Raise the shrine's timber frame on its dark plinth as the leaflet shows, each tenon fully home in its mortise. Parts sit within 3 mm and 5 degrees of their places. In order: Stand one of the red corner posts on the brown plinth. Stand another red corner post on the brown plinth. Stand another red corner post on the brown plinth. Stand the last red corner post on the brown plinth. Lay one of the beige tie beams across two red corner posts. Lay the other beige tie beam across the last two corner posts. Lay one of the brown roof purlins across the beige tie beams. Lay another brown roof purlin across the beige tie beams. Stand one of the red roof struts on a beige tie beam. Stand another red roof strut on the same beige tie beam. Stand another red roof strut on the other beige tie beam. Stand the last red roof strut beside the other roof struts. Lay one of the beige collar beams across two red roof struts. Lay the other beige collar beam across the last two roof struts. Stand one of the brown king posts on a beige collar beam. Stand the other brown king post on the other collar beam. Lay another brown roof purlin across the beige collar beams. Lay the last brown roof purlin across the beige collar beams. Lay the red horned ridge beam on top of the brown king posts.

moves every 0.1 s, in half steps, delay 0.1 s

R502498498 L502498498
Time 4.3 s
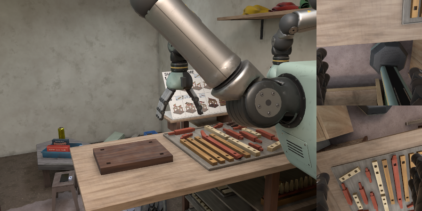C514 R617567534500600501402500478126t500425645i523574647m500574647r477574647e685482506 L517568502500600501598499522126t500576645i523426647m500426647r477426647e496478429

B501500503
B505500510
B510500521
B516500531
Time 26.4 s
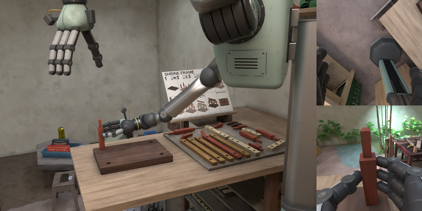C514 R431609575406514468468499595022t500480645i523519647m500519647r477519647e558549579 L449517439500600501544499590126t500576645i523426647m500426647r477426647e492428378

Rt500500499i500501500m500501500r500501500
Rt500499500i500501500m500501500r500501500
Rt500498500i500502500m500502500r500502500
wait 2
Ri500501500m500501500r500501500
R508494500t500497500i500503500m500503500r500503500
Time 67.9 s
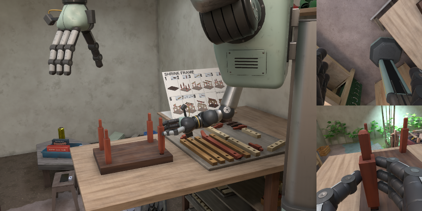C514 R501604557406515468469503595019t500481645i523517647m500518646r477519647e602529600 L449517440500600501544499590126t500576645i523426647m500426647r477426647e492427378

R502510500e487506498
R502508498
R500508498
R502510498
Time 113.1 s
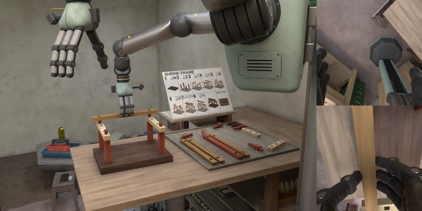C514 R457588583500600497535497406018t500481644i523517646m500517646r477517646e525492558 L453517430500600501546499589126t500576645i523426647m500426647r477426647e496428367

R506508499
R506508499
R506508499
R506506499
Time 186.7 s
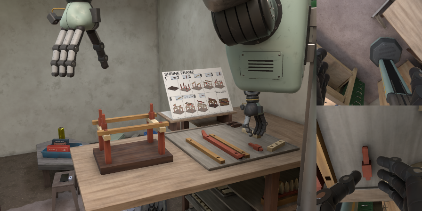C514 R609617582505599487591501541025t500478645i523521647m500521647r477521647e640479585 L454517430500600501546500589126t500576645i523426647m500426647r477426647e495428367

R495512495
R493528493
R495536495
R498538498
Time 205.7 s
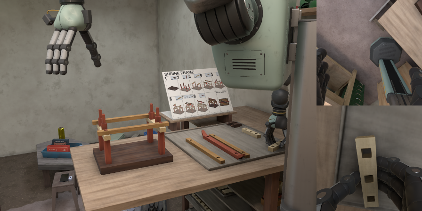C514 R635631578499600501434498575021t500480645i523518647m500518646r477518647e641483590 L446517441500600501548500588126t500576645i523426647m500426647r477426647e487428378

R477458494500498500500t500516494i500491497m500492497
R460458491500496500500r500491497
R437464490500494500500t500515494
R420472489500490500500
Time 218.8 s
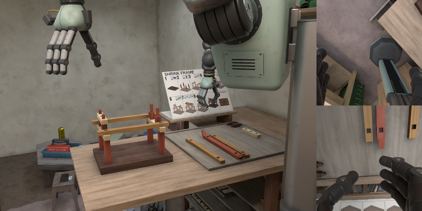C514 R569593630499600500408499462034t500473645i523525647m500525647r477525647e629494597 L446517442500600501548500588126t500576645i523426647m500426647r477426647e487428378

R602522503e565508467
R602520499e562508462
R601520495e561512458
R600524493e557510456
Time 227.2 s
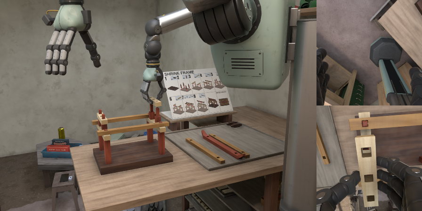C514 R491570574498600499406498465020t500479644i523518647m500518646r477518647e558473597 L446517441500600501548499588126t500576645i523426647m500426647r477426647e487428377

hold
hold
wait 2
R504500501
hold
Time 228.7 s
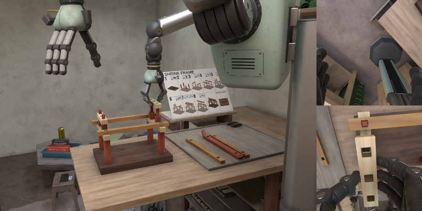C514 R492573574497600500406497466020t500479644i523518647m500518646r477518647e558474598 L446517441500600501548499588126t500576645i523426647m500426647r477426647e487428377

R504508499
R504508499
R502508500
R502508500
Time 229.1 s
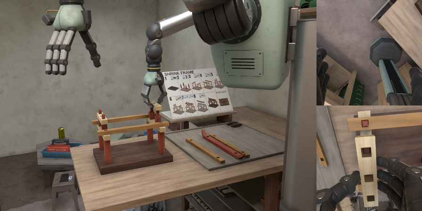C514 R492575574497600500406497466020t500479644i523518647m500518646r477518647e557476598 L446517441500600501548499588126t500576645i523426647m500426647r477426647e487428377

R502510498
R502510498
R502508500
R504508499
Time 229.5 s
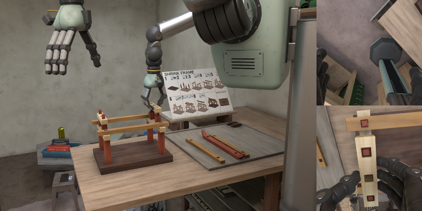C514 R492578574497600500406497466020t500479644i523518647m500518646r477518647e557477598 L446517441500600501548499588126t500576645i523426647m500426647r477426647e487428377

R504508499
R502508500
R502508500
R502508500
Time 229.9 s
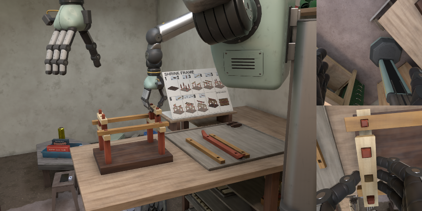C514 R492580574497600500406497466020t500479644i523518647m500518646r477518647e557478598 L446517441500600501548499588126t500576645i523426647m500426647r477426647e487428377

R502508500
R504510497
R504510497
hold
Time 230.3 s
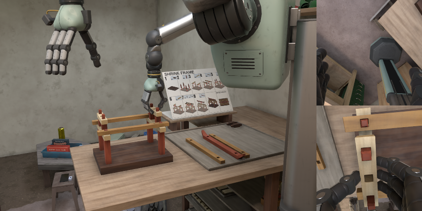C514 R492582574497600500406497466020t500479644i523518647m500518646r477518647e556480598 L446517441500600501548499588126t500576645i523426647m500426647r477426647e487428377

R502500500
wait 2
Rt500513495i500492497m500494498r500492497
Rt500504499i500497499m500498499r500497499
Rt500499500i500501500m500501500r500501500
hold
Ri500501500m500501500r500501500
Rt500499500i500501500m500501500r500501500
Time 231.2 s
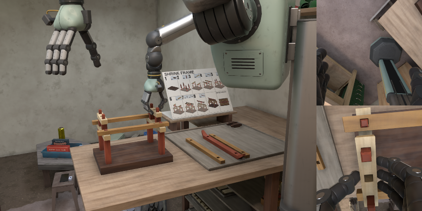C514 R492583574497600500406497466026t500476644i523521647m500521646r477521647e556480598 L446517441500600501548499588126t500576645i523426647m500426647r477426647e487428377

Rt500498500i500502500m500502500r500502500
Rt500498500m500502500
hold
Ri500503500m500502500r500503500
Rt500499500m500502500
R504486499t500497500i500504500m500504500r500504500
R507472503
R514458510500502500500e515474501
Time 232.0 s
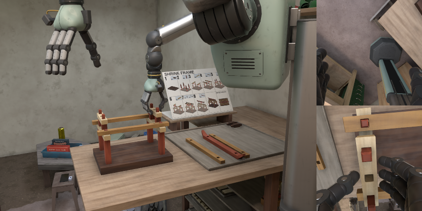C514 R492581574497600500406497466032t500474644i523525647m500524646r477524647e557478598 L446517441500600501548499588126t500576645i523426647m500426647r477426647e487428377

R526452517502506500500
R542454529502510500500
R559460542500516498500t500501501i500498500m500498500r500497500
R573470553500520498500t500500501i500499499m500499500r500499499
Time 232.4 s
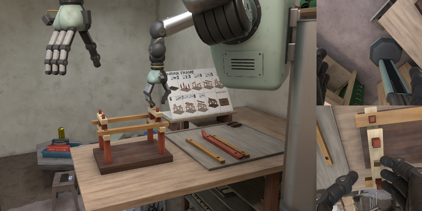C514 R499571579497600501404497471035t500473645i523526647m500526647r477526647e568474601 L446517441500600501548499588126t500576645i523426647m500426647r477426647e487428377

R581482560500524498500t500505499i500496499m500497499r500497499
R585498561501526496500t500502500i500498500m500499500r500498500e578508514
R583512559501528496500t500502499i500499500r500499500e571512509
R578530556501530496500t500507498i500497499m500497499r500497499
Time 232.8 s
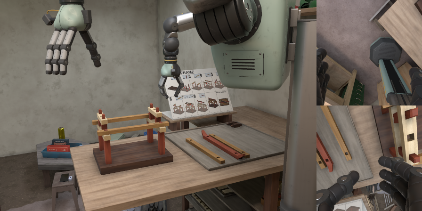C514 R516569592499600501401499490030t500475645i523523646m500524646r477523646e587476604 L447517441500600501548499588126t500576645i523426647m500426647r477426647e487428377

R575546553503534495500t500501500i500499500m500498500r500499500
R571558550504534497500t500503500i500499500r500499500
R566564546504534497500t500498501i500501501m500501501r500501501
R566564544504536497500m500500501
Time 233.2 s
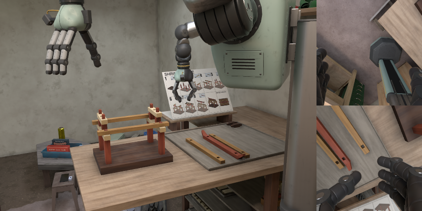C514 R532580604501600502401501515026t500478644i523522646m500522646r477521646e600483605 L446517441500600501548499588126t500576645i523426647m500426647r477426647e487428377

R563560543504536497500
R568554546504536497500m500499500
R571546550504534497500
R575538551504534499500
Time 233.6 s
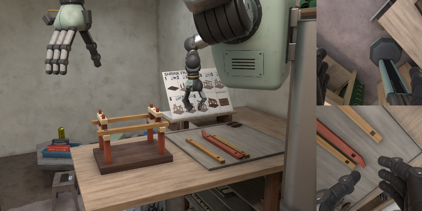C514 R546593615504600503409503541027t500477645i523523647m500522647r477522647e608489604 L446517441500600501548499588126t500576645i523426647m500426647r477426647e487428377

R578530554506536499500
R580522556506536497500
R582516558506536497500
R582512558506534499500
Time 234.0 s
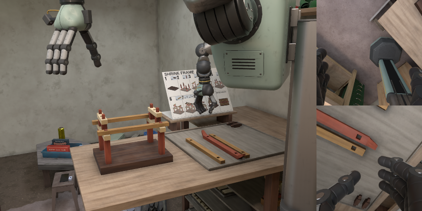C514 R563600627507600504424503565027t500477645i523523647m500522647r477522647e618492601 L447517441500600501548499588126t500576645i523426647m500426647r477426647e487428377

R582510558506532499500
R584510557504530499500
R585508559504530499500
R585508559506528499500
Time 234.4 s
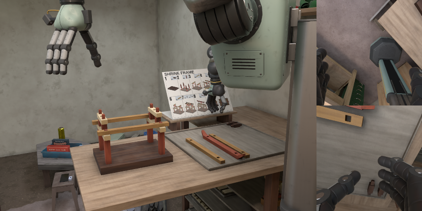C514 R581603641509600505442501581027t500477645i523523647m500522647r477522647e625494599 L446517441500600501548499588126t500576645i523426647m500426647r477426647e487428378

R582510558506526497500
R576516555504522497500
R566522548504516499500
R552532535504512499500
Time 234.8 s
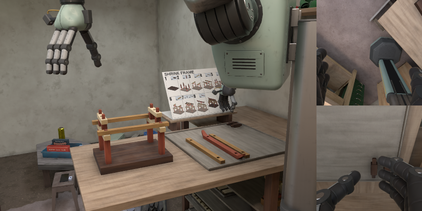C514 R599607654511599505458500591027t500477645i523523647m500522647r477522647e625495599 L447517441500600501548500588126t500576645i523426647m500426647r477426647e487428378

R535538522504508499500
R518538511
R507530503
R504516499
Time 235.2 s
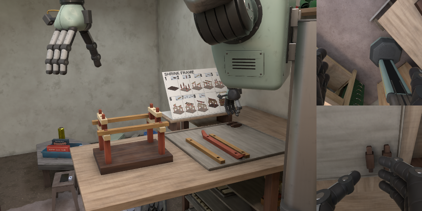C514 R605616659512599506463499593027t500477645i523523647m500522647r477522647e619497601 L446517442500600501548500588126t500576645i523426647m500426647r477426647e487428378

hold
hold
hold
hold
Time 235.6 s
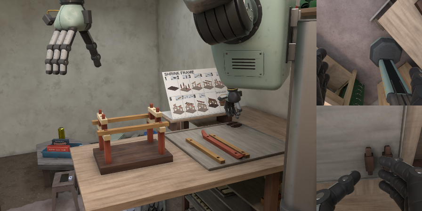C514 R605617659511599506462498593027t500477645i523523647m500522647r477522647e619497601 L446517441500600501548500588126t500576645i523426647m500426647r477426647e487428377

hold
R499496496
hold
hold
hold
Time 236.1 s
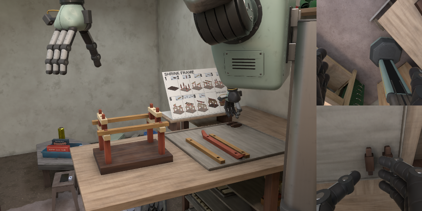C514 R605617659511599506462498593027t500477645i523523647m500522647r477522647e619497601 L446517442500600501548500588126t500576645i523426647m500426647r477426647e487428378

R502514498
R502530498e479522506
R500538498
R502540498498500498500
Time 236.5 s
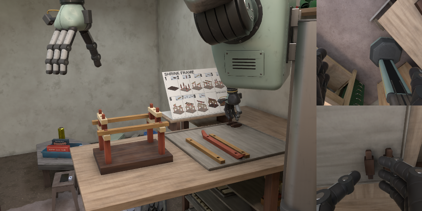C514 R606622659512599506463499593027t500477645i523523647m500522647r477522647e616500602 L446517441500600501548500588126t500576645i523426647m500426647r477426647e487428378

R500536498
R499528496
R501520496
R501512496
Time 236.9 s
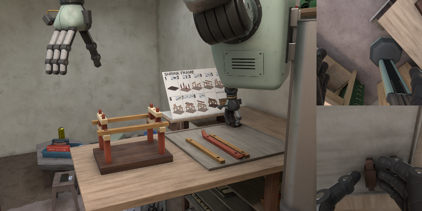C514 R605630659512599505463500593027t500477645i523523647m500522647r477522647e610505602 L446517442500600501548500588126t500576645i523426647m500426647r477426647e487428377

R502506498
R500500498
hold
Rt500501500i500498500m500498500r500498500
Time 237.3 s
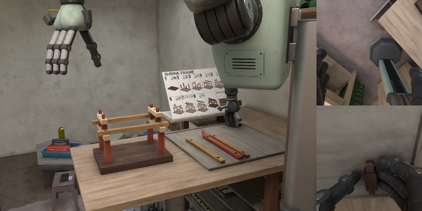C514 R605631659512599505462500593027t500477645i523523647m500522647r477522647e610506602 L446517441500600501548500588126t500576645i523426647m500426647r477426647e487428378

Rt500504500i500495500m500495500r500495500
Ri500495500m500495500r500495500
Rt500504500i500495500m500495500r500495500
Rt500504500i500495500m500495500r500494500
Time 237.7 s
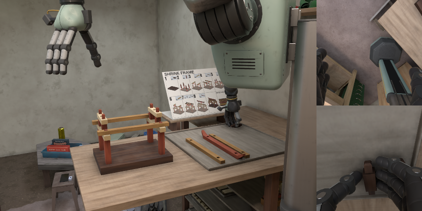C514 R605631659512599505462500593019t500480645i523518647m500517647r477518647e610506602 L446517441500600501548500588126t500576645i523426647m500426647r477426647e487428378

Rt500504500i500495500
Rt500507497i500497498m500496498r500496498
Rt500515494i500494497m500492497r500493497
Rt500518491i500493496m500490495r500492496
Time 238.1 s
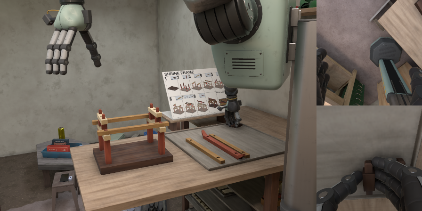C514 R605631659512599505462500593016t500482644i523513646m500516647r477515647e610506602 L446517441500600501548500588126t500576645i523426647m500426647r477426647e487428378

Rt500516493i500494498m500490496
Rt500516493i500493498m500488496r500491497
Rt500517493m500487496
Ri500492498
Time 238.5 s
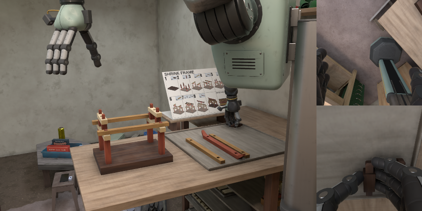C514 R605631659512599505462500593014t500484644i523512645m500516647r477514646e610506602 L446517441500600501548500588126t500576645i523426647m500426647r477426647e487428378

R500494498m500487495
R499482496
R497466494t500516493i500493497
R495448493501500504500
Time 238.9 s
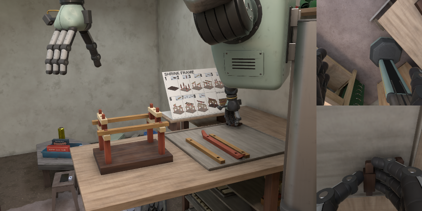C514 R605628659512599505462500593014t500484644i523512646m500516647r477514646e611505602 L446517442500600501548500588126t500576645i523426647m500426647r477426647e487428378

R490436490498500509500t500515494i500494497m500488495r500492497
R485422487496500513500
R478414482495500517500i500494498
R473408477492500522500
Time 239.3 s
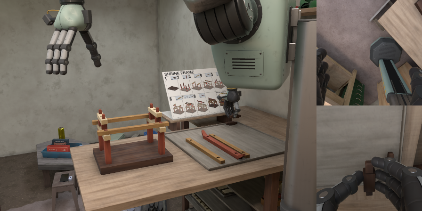C514 R601611656503600504462498593014t500483644i523512645m500516647r477514646e625496599 L447517441500600501548500588126t500576645i523426647m500426647r477426647e487428377

R467404476491500526500
R462404473489500529500
R457406469490500531500
R453410466488500533500
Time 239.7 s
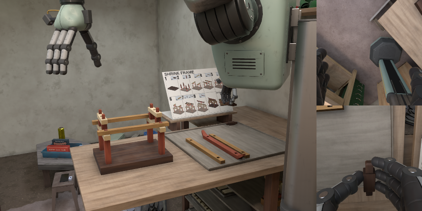C514 R593590651482598497463496593014t500483644i523512646m500516647r477514646e638492592 L446517441500600501548500588126t500576645i523426647m500426647r477426647e487428378

R448414465488500535500
R446418464488500535500
R446426462488500535500
R441432460486498535500e520512486
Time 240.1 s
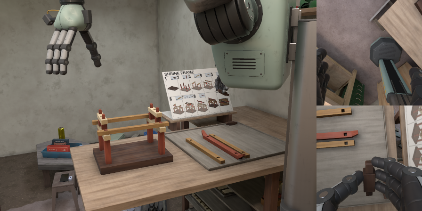C514 R581572643457590490464494593014t500483644i523512646m500516647r477514646e646491587 L446517441500600501548500588126t500576645i523426647m500426647r477426647e487428378

R437436459487498537500e517516484 Le498500502
R435442458489500537500e521518484
R432448456489500537500
R432458452488500535500
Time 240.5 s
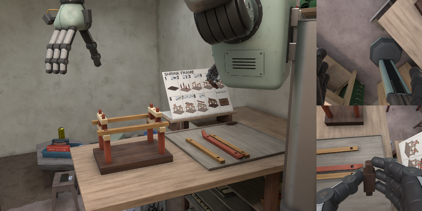C514 R566560634435574482465492593014t500483644i523512646m500516647r477514646e650495583 L446517442500600501548500588126t500576645i523426647m500426647r477426647e487428378

R427460451489500537500
R423464448489500537500
R418468446489500537500e509542484
R416472445488500535500e504548487
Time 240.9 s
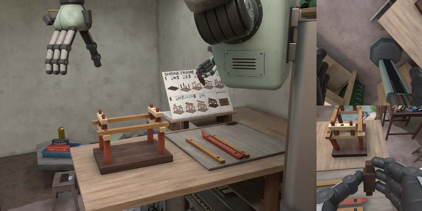C514 R548551623418552476467491594014t500483644i523512646m500516647r477514646e653502579 L446517441500600501548500588126t500576645i523426647m500426647r477426647e487428378

R416476445488500535500
R414482443490500534500
R413484441492500532500
R413488441491502528500e480544504
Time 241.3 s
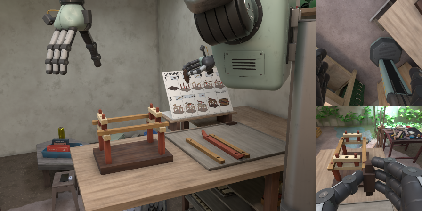C514 R529546611409529472468491594014t500483644i523512646m500516647r477514646e652511577 L446517442500600501548500588126t500576645i523426647m500426647r477426647e487428378

R414492443490502524500e475540509
R430494454494502520500e474530513
R451498467498502513500e478514514
R458500473500502508500e478460535
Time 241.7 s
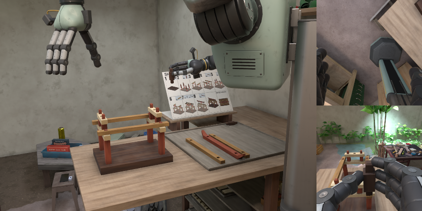C514 R513544601405514471470491595014t500483644i523512646m500516647r477514646e647517580 L446517441500600501548500588126t500576645i523426647m500426647r477426647e487428378

R458500471498500509500e463410560
R441500458e435400574
R420500446
R411500440
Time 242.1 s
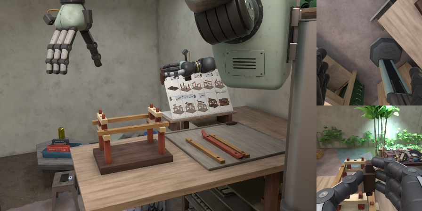C514 R500544593405510470469491595014t500483644i523512646m500516647r477514646e634498594 L447517442500600501548500588126t500576645i523426647m500426647r477426647e487428378

R411500438e386462554
R411502440498502502500e392488541 Le502502502
R413506439e399508527
R415510439e406522520
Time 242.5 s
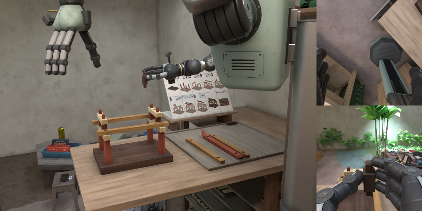C514 R480545580405510471470492595014t500483644i523512646m500516647r477514646e611494603 L446517441500600501548500588126t500576645i523426647m500426647r477426647e487428378

R411512442e405534512
R411516442e409544505
R412520444e408542499
R416526445e405536494
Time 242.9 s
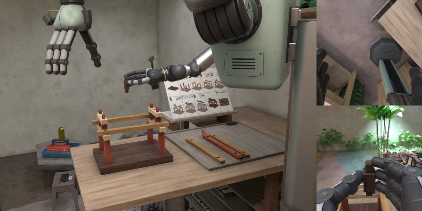C514 R460549568405509471470492595014t500483644i523512646m500516647r477514646e591502605 L446517441500600501548500588126t500576645i523426647m500426647r477426647e487428378

R418528446e400534487
R427534451e409534481
R439536459500500500500e420536477
R453540468e439534477
